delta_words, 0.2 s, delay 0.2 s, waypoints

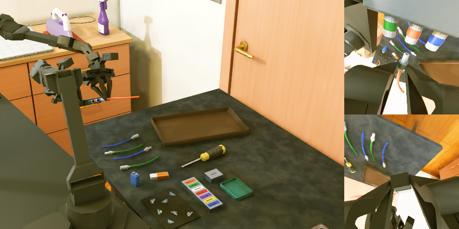R -327 786 1469, 51 81 30, -83 37 41, 27. L -223 771 1488, 42 70 -57, 56 30 78, 13. Camera 1751, 1 49 87, 100 -2 0

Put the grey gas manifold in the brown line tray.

R right 0 tipaway 0 close 9 L left 7 down 4 near 2 tipaway 0 close 10
